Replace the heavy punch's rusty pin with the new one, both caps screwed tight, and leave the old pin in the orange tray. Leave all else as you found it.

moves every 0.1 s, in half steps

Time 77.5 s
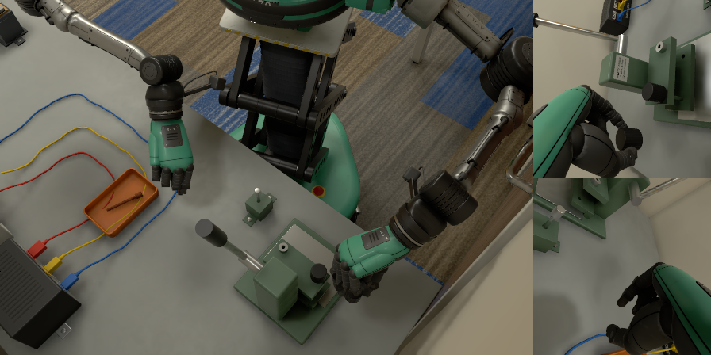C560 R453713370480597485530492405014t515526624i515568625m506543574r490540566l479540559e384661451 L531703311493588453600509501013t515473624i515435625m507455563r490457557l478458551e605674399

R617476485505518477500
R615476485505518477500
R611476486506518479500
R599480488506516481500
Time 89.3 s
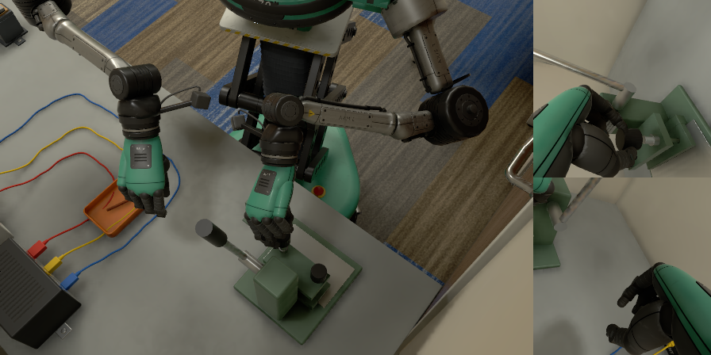C560 R448698352500600493500493400014t515527624i515567625m506544574r491540566l479539559e389659441 L501703336534588466558509581013t514473624i515435625m507455563r490457557l478458551e578688386

hold
R500500500 L501508497496500495500
L503516497493498492500
L503524497
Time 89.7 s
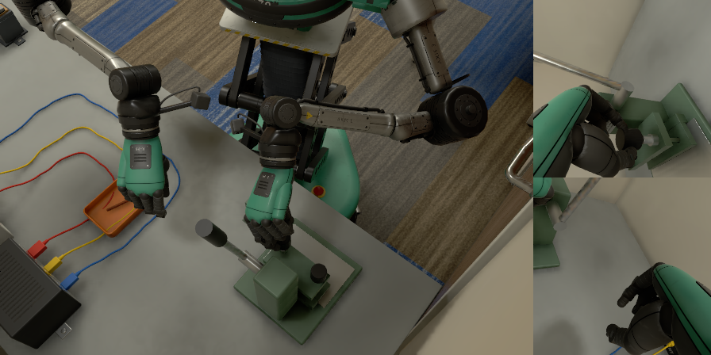C560 R448698351500600493500493400014t515527624i515567625m506544574r491540566l479539559e389659441 L501705335537586465558509581013t514473624i515435625m507455563r490457557l478458551e578688386

L501524497497500497500
L500524500
L500520500
L500514500
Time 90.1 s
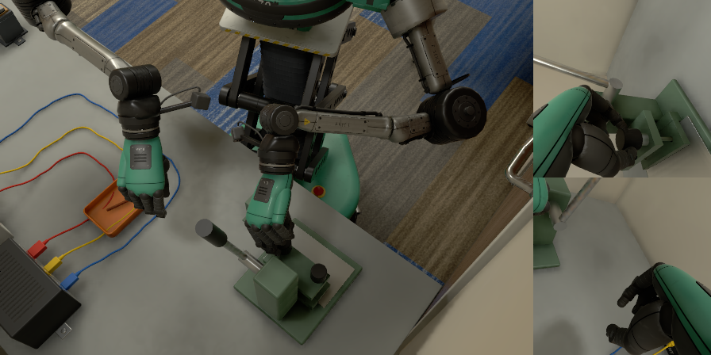C560 R448698351500600493500493400014t515527624i515567625m506544574r491540566l479539559e389659441 L501709335538585463558509581013t514473624i515435625m507455563r490457557l478458551e579690388

L500510500
L501510502t503492498i501507498
L501510502502500499500
L500510500
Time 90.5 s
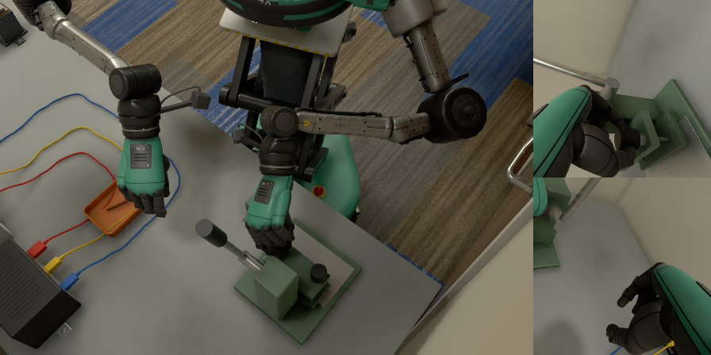C560 R448698352500600493500493400014t515527624i515567625m506544574r491540566l479539559e389659441 L501710335538585463558509581012t513472624i515434625m507455563r490457557l478458551e579690388

hold
hold
hold
L501502502
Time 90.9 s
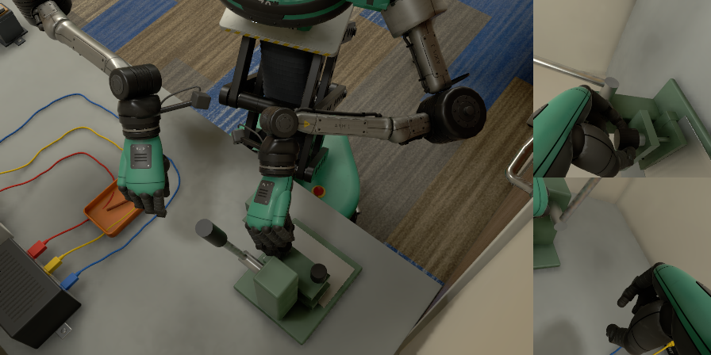C560 R448698352500600493500493400014t515527624i515567625m506544574r491540566l479539559e389659441 L501711334538585463558509581013t513472624i515434625m507455563r490457557l478458551e579690388

L501496502
L497496505
L496498508
L496502508
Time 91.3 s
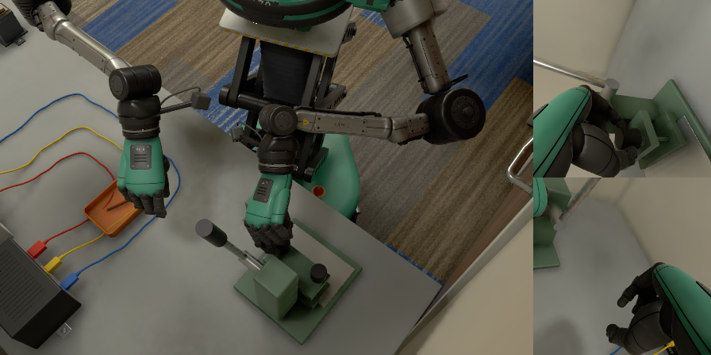C560 R448698351500600493500493400014t515527624i515567625m506544574r491540566l479539559e389659441 L501710335538585464558509581013t515472624i515434625m507455563r490457557l478458551e578690388

L499508504
L501508502
L500506500
hold
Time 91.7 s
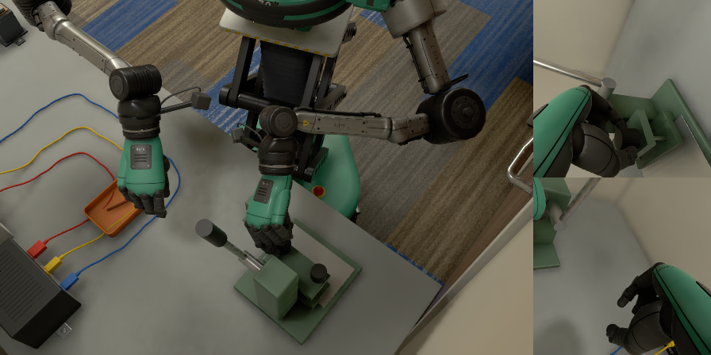C560 R448698351500600493500493400014t515527624i515567625m506544574r491540566l479539559e389659441 L501711336538585464558509581013t515472624i515434625m507455563r490457557l478458551e579691388

hold
L501502504500520500500
L504502505500542500500
L507502508500572500500
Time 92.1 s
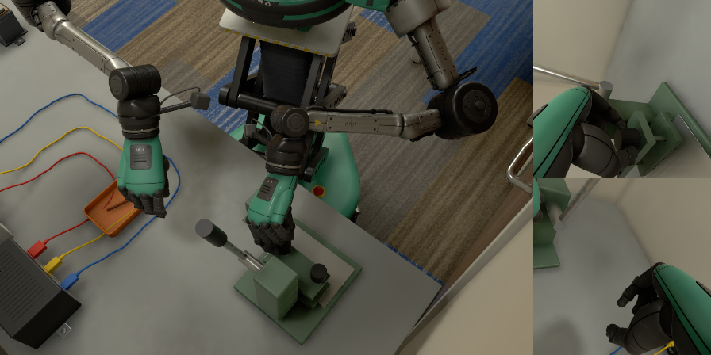C560 R448698351500600493500493400014t515527624i515567625m506544574r491540566l479539559e389659441 L501711336531585457572508569013t515472624i515434625m507455563r490457557l478458551e584689390

L509504510500594500500e609434538
L511502509501598502500
L511502507503592501500
L511502503503584501500
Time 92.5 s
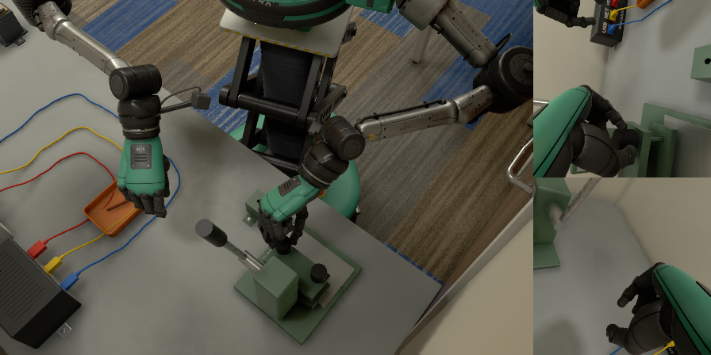C560 R448698352500600493500493400014t515527624i515567625m506544574r491540566l479539559e389659441 L502712337500585448599507511011t515471624i515435625m507455563r490457557l478458551e602676396

L512500498501578502500t502495499i502509498
L511500496501574504500
L511500494501576502500
L510500492501584502500
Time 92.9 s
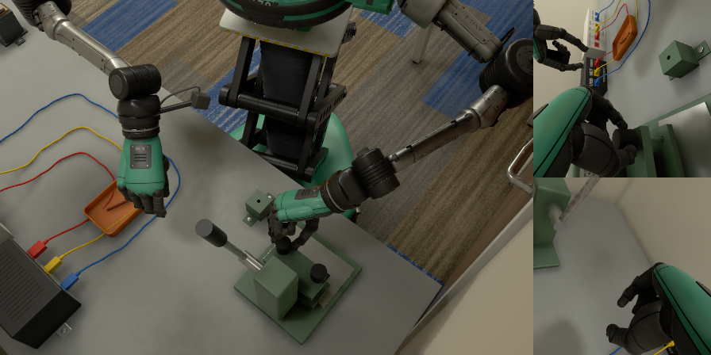C560 R448698352500600493500493400014t515527624i515567625m506544574r491540566l479539559e389659441 L503712336473585455591507459011t515471623i516435625m507455563r490457557l478458551e604672397

L510498491501594502500
L507498489501602502500
L506500487499608503500
L504500486499610503500
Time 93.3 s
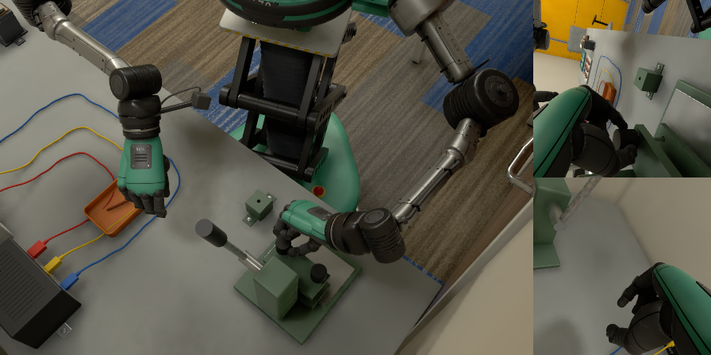C560 R448698351500600493500493400014t515527624i515567625m506544574r491540566l479539559e389659441 L504712335449585484542508410011t516471624i516435625m507455563r490457557l478458551e588678386

L502500487500600500500e366476433
L500498494501564497500
hold
hold
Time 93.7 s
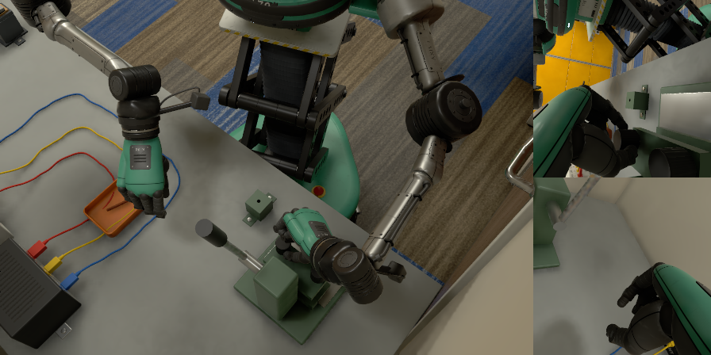C560 R448698351500600493500493400014t515527624i515567625m506544574r491540566l479539559e389659441 L504712335448585505506509401012t516472624i516435625m507455563r490457557l478458551e570675377

hold
L496498499500498494500t500496499i500504499
L492496501501488489500t500499500i500501500
L491496505501450491500t500501500i500499500
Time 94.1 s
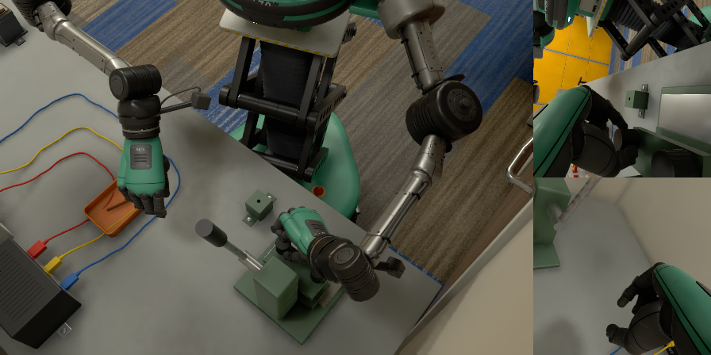C560 R448698351500600493500493400014t515527624i515567625m506544574r491540566l479539559e389659441 L504712335452588501513509401013t516472624i516434626m507455563r490457557l478458551e570675377

L492496509501410496500i500499500
L497498509502390499500t499502500i500499500e632510568
L497498509503386501500t500502500i500498500e622490569
L494498508501392502500t500502500
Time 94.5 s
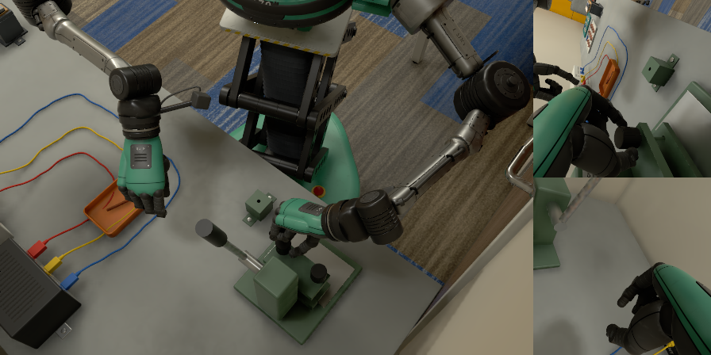C560 R448698352500600493500493400014t515527624i515567625m506544574r491540566l479539559e389659441 L503712335466589469577508437017t516475624i516432626m507455563r490457557l478458551e592676388

L492498507501402502500t500501500
L494498506501410502500
L493500504501418502500i500498500m500501505r500501502l501502503
L491500505498422501500t500501501m500502507r500502506l500501503e506510511
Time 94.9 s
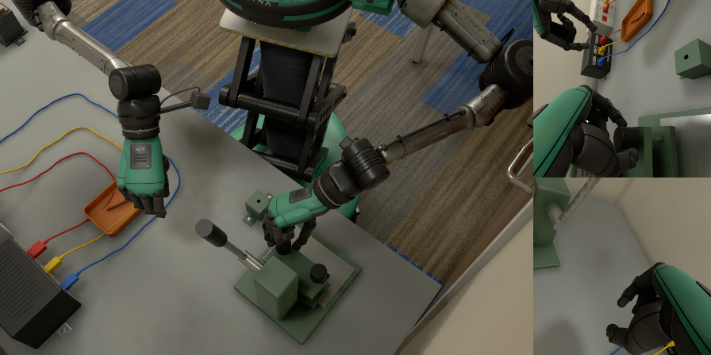C560 R448698351500600493500493400014t515527624i515567625m506544574r491540566l479539559e389659441 L503712335490588454599508493018t516476624i516430626m507456566r490458558l478459553e603672396

L491498503498420501500i499498500m499502508l501502505e482546502
L491498499498410501500m499500506l500501503e457566491
L494498494500400500500r500500502l500500502
L492496490498390501500t500501500r500500502l500500502
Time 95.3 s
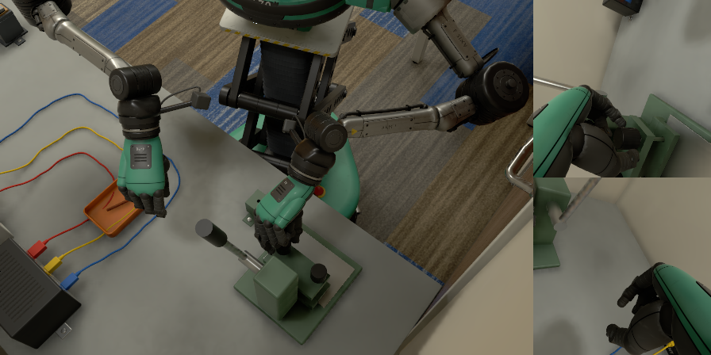C560 R448698351500600493500493400014t515527624i515567625m506544574r491540566l479539559e389659441 L502712335518589457584508554019t516477625i515429626m506456573r490459563l478460557e596682394

L494496494497398499500m500500501r500500502
L495496497497436499500r500500502
L500498500499474498500m500500501r500500502l501500501
Ll501500501
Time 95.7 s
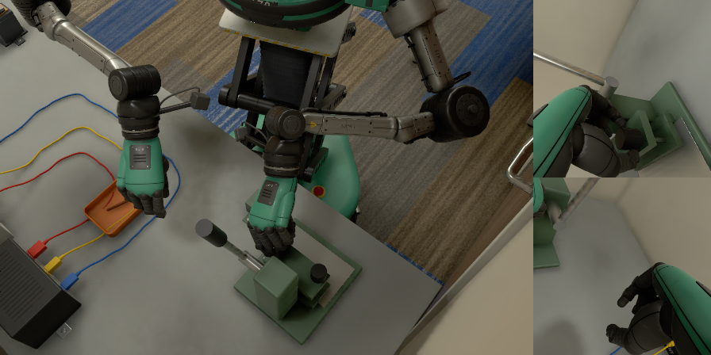C560 R448698351500600493500493400014t515527624i515567625m506544574r491540566l479539559e389659441 L501711335533588466558509581020t515477625i515429626m506457574r490459565l478461558e581691389

hold
Ll500500501
hold
L497500499
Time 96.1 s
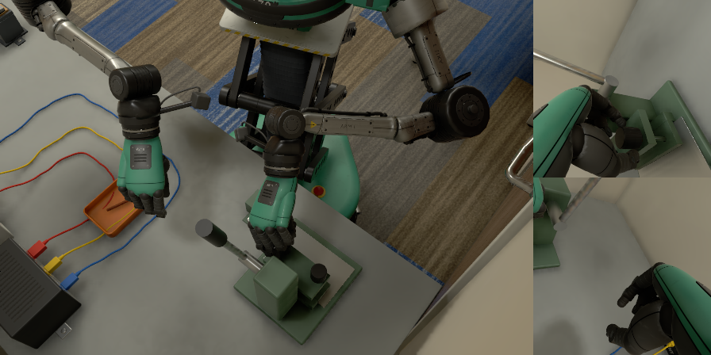C560 R448698351500600493500493400014t515527624i515567625m506544574r491540566l479539559e389659441 L502711335533588467558509581020t515477625i515429626m506457574r490459566l479461560e581691389

L499500498
hold
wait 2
L501500502499502498500t500495500i500505500
L501500502499504498500t500494500i500507500
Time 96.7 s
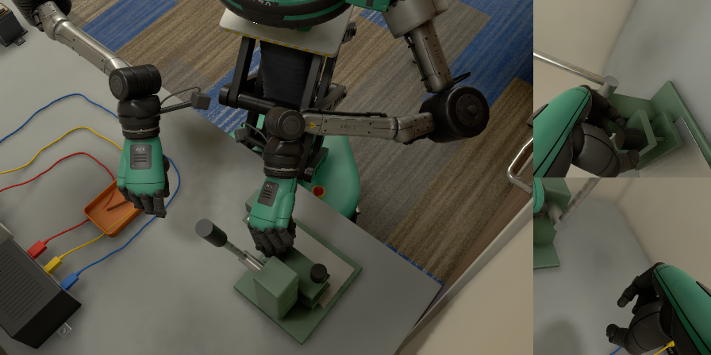C560 R448698351500600493500493400014t515527624i515567625m506544574r491540566l479539559e389659441 L502711335534588466558509581019t515477625i515429626m506457574r490459566l479461560e581691389

L501498502500510500500t500494500
L501498502501520502500t500494498i501507498
L504500505500552500500t501482494i503517494m500500497r500500497l500500498
L506500506500588500500t502472489i504526489
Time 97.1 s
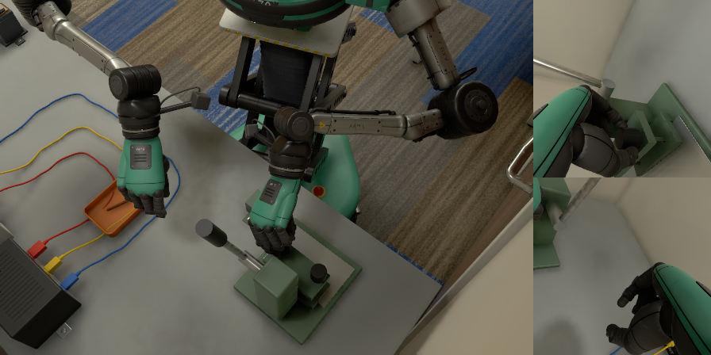C560 R448698351500600493500493400014t515527624i515567625m506544574r491540566l479539559e389659441 L502712335528588461571508569012t515473624i516435625m506456574r490459566l479461559e587688391

L509500508500600500500t503469488i505528488m500500497r500500497l501500497
L508498506501596502500t504463484i507535483m500500497r500500497
L508498504501590502500i507536482m500500497r500500497l501499498
L507498502501586504500t505466485i507534484m500500497r500500497l501500498
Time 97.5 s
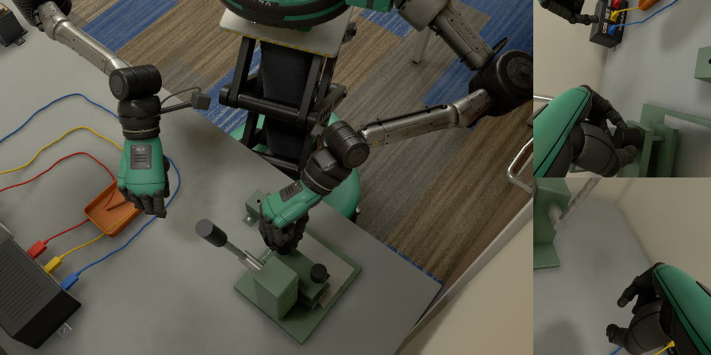C560 R448698351500600493500493400014t515527624i515567625m506544574r491540566l479539559e389659441 L502712335498588452599507510010t514471624i515435625m506456569r490459562l479460556e602677396

L508496499501582502500t504470488i505529487m500500497r500500497l500500498
L508496497501586502500t504474490i504525490m500500497l500500498
L508498497501594502500t503478493i503522492m500500497r500499497l500500498
L507496496501602502500t503480494i502520493m500500497l500499498
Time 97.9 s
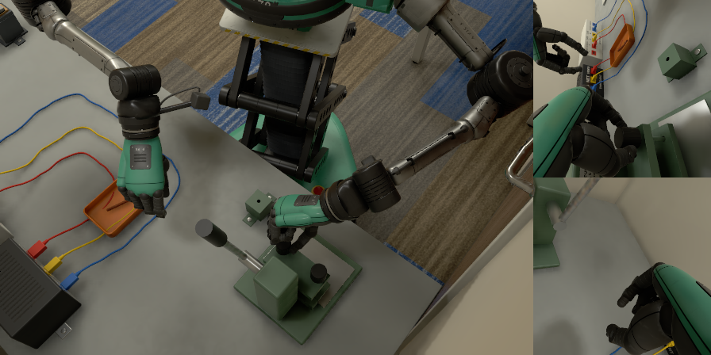C560 R448698351500600493500493400014t515527624i515567625m506544574r491540566l479539559e389659441 L503712335471588463587508452010t515471624i515435625m506456566r490459559l479460553e598678393

L506496494499608503500t502482494i503519494l500499498
L504498492498612501500t503483495i503517495m500499498r499499498e384496429
L504498492498614501500t502484495i503516495l500499499
L503498495499594498500t502483495i503518494r499499499
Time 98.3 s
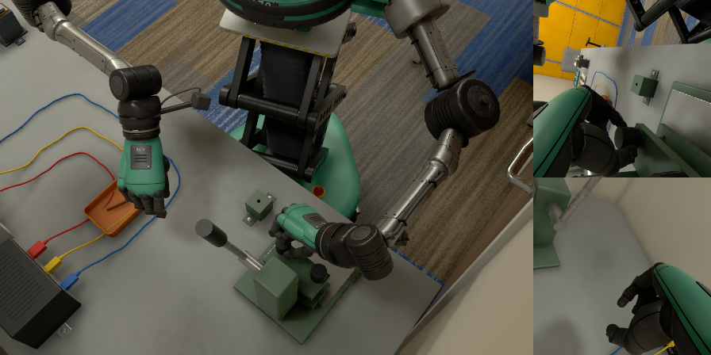C560 R448698351500600493500493400014t515527624i515567625m506544574r491540566l479539559e389659441 L503712335453588489538509408011t515471624i515434625m506456563r490458556l479459552e576678380

L501496497499552498500t502482494i503519493r500499499
Lt502479493i503521492
L503498503t502477492i504523492r500499500
Lt502473490i504525490
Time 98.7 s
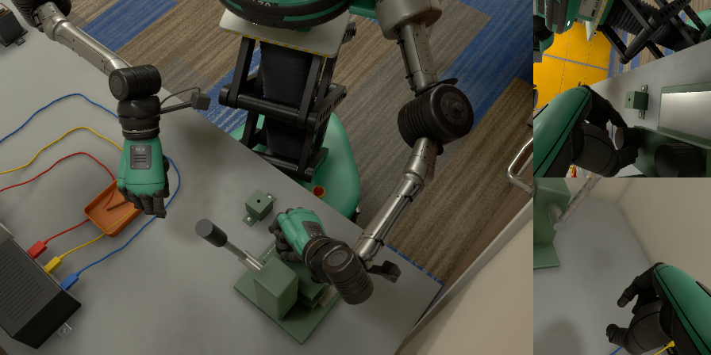C560 R448698351500600493500493400014t515527624i515567625m506544574r491540566l479539559e389659441 L503712335452587505506509401012t516472624i515435625m506455563r490457556l478458551e567676377

Li504526490
L501498502500500500500
hold
hold
hold
